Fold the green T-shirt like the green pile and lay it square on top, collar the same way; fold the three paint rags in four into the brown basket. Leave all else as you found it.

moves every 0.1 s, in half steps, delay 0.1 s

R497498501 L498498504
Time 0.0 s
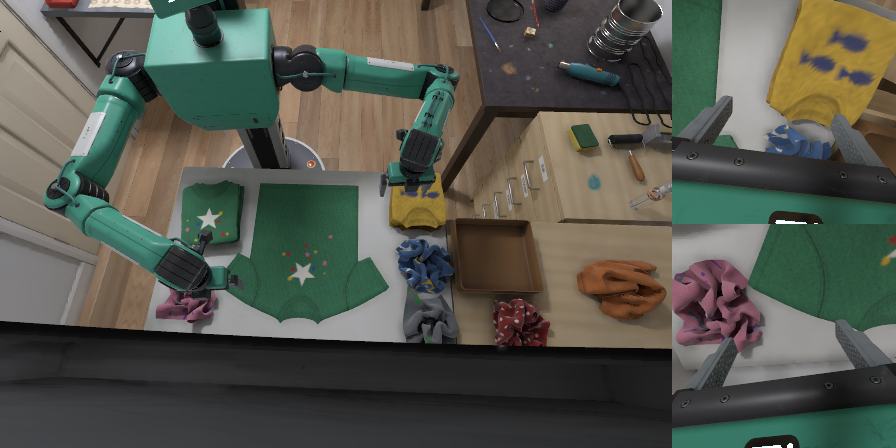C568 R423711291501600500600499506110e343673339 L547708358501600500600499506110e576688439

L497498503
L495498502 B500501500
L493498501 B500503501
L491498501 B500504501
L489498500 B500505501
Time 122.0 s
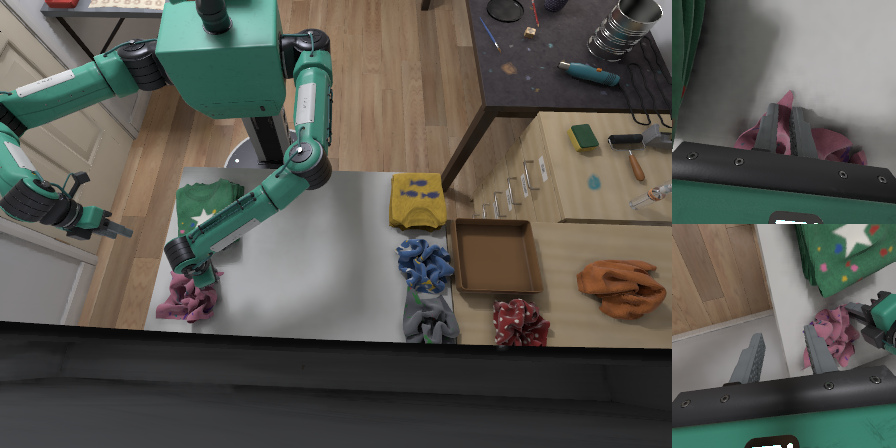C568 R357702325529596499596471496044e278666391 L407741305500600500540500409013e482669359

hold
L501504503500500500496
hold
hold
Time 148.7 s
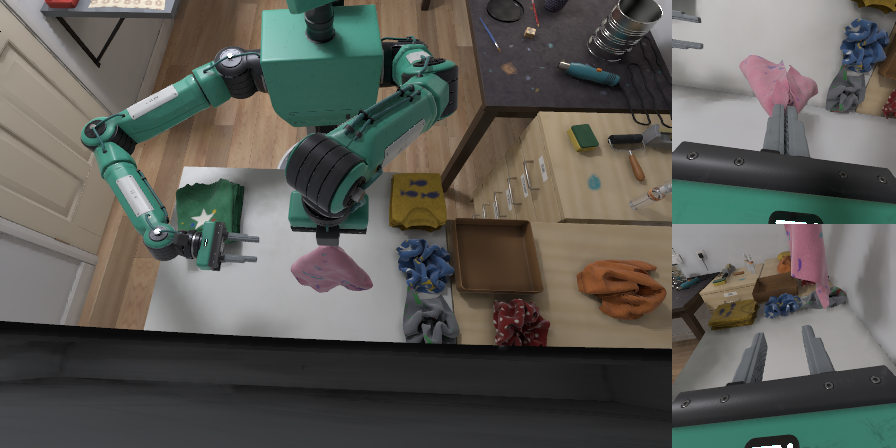C568 R451689310598517496496500400040e343683388 L498634298500600500600500496002e545620368

hold
hold
hold
hold
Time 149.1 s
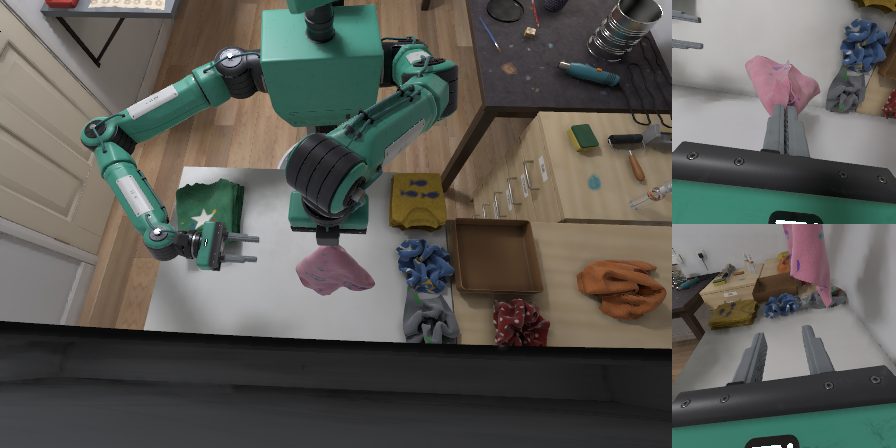C568 R451689310598517496496500400040e343683388 L498634298500600500600500496002e545620368

hold
hold
hold
hold
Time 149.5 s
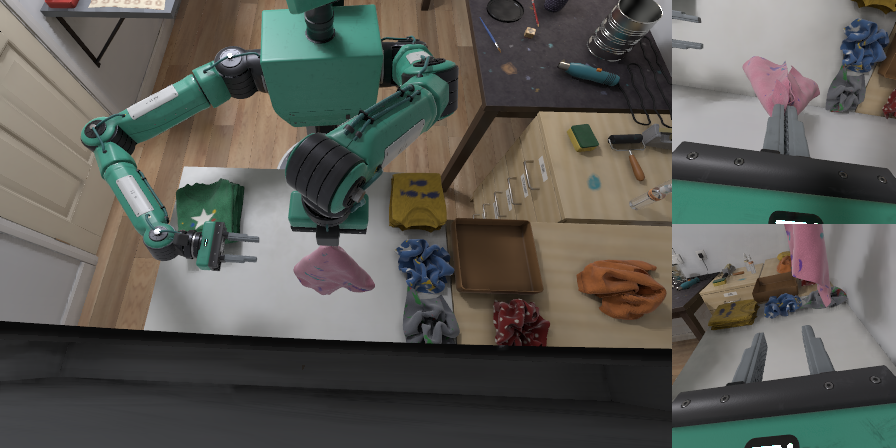C568 R451689310598517496496500400040e343683388 L498634298500600500600500496002e545620368

hold
hold
hold
hold
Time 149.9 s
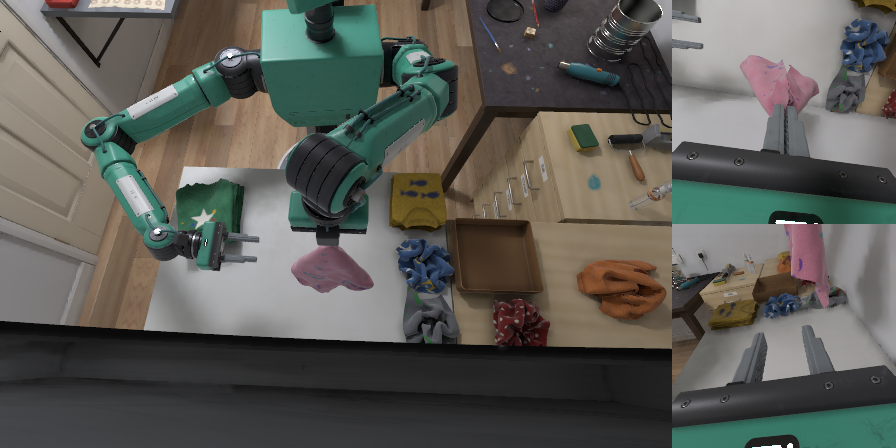C568 R451689310598517496496500400040e343683388 L498634298500600500600500496002e545620368

hold
hold
hold
hold
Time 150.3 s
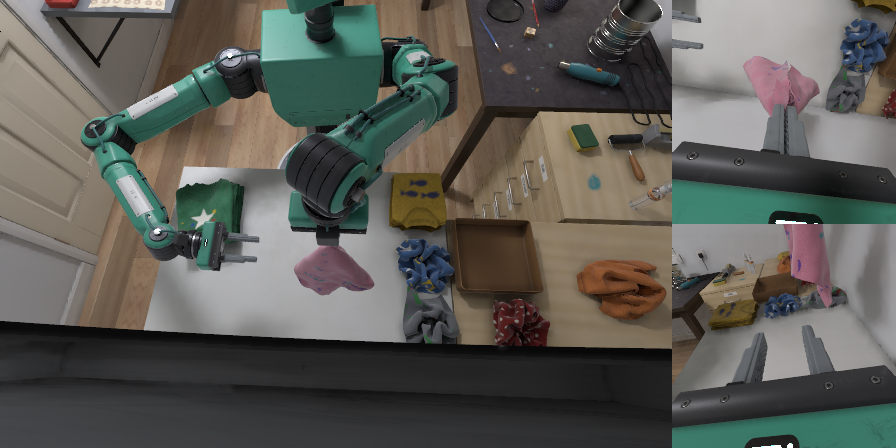C568 R451689310598517496496500400040e343683388 L498634298500600500600500496002e545620368

hold
hold
hold
hold
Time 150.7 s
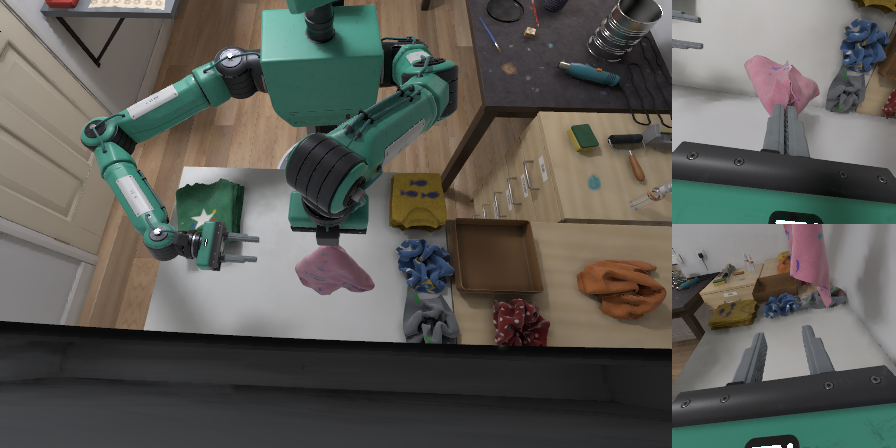C568 R451689310598517496496500400040e343683388 L498634298500600500600500496002e545620368

hold
hold
hold
hold
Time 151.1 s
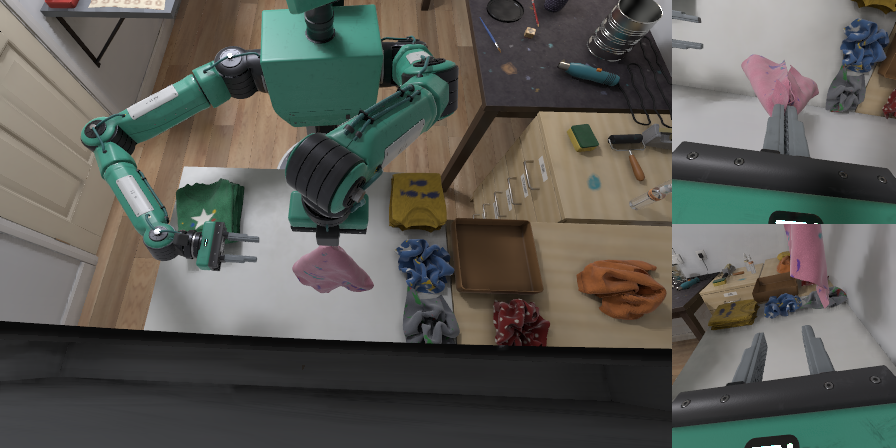C568 R451689310598517496496500400040e343683388 L498634298500600500600500496002e545620368

hold
hold
hold
hold
